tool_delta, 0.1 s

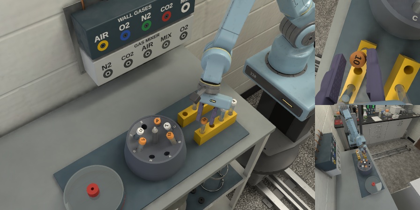R 130 836 599, -20 84 -51, -93 0 38, 30. Base. Camera 966, -1 79 61, 100 1 0

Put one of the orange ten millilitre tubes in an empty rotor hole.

R496498506
